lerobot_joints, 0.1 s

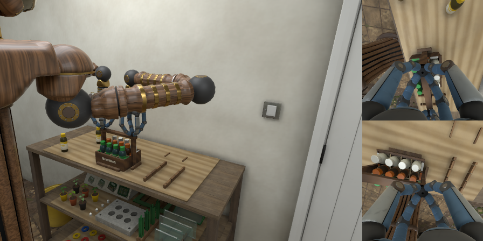R joints 42 95 -89 123 93 -87 -156, 555 -102 1051, 2 2 -100, -54 -84 -2, 21, tips 0 -20 178, 21 -1 178, 0 21 178, -20 0 177. L joints 40 107 -98 120 -75 77 113, 554 110 1051, -6 2 -100, 80 60 -4, 21, tips 0 20 178, 20 0 178, 0 -21 179, -21 0 178. Torso joints 329. Base. Camera -371 -839 1497, 85 42 -30, 46 -89 5
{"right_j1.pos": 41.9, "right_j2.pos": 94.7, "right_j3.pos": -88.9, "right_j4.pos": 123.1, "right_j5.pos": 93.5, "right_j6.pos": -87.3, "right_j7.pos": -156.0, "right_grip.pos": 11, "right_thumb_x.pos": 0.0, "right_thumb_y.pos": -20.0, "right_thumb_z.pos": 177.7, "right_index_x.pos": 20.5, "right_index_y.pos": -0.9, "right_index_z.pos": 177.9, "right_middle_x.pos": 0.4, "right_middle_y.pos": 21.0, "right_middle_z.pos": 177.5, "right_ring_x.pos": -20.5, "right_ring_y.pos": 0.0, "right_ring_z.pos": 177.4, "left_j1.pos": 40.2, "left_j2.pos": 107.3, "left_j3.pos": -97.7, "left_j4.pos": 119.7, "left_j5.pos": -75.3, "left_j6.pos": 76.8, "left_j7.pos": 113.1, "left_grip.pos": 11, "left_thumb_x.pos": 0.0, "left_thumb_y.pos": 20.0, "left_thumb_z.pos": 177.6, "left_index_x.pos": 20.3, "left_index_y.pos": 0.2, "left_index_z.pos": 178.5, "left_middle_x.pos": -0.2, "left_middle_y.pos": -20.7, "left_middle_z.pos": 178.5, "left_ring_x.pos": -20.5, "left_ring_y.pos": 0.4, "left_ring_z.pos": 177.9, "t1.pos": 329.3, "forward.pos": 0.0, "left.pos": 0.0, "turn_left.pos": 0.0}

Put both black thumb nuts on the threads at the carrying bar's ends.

{"right_j1.pos": 41.8, "right_j2.pos": 94.6, "right_j3.pos": -88.9, "right_j4.pos": 123.1, "right_j5.pos": 93.3, "right_j6.pos": -87.4, "right_j7.pos": -145.9, "right_grip.pos": 3, "right_thumb_x.pos": 0.0, "right_thumb_y.pos": -7.7, "right_thumb_z.pos": 170.9, "right_index_x.pos": 2.5, "right_index_y.pos": 1.2, "right_index_z.pos": 167.9, "right_middle_x.pos": -1.7, "right_middle_y.pos": 4.0, "right_middle_z.pos": 168.5, "right_ring_x.pos": -3.5, "right_ring_y.pos": -2.1, "right_ring_z.pos": 168.4, "left_j1.pos": 39.9, "left_j2.pos": 106.6, "left_j3.pos": -97.4, "left_j4.pos": 119.7, "left_j5.pos": -76.1, "left_j6.pos": 77.9, "left_j7.pos": 103.6, "left_grip.pos": 3, "left_thumb_x.pos": 0.0, "left_thumb_y.pos": 7.2, "left_thumb_z.pos": 170.9, "left_index_x.pos": 1.3, "left_index_y.pos": -0.2, "left_index_z.pos": 168.2, "left_middle_x.pos": -0.2, "left_middle_y.pos": -1.0, "left_middle_z.pos": 167.4, "left_ring_x.pos": -3.4, "left_ring_y.pos": 1.2, "left_ring_z.pos": 168.8, "t1.pos": 329.3, "forward.pos": 0.0, "left.pos": 0.0, "turn_left.pos": 0.0}
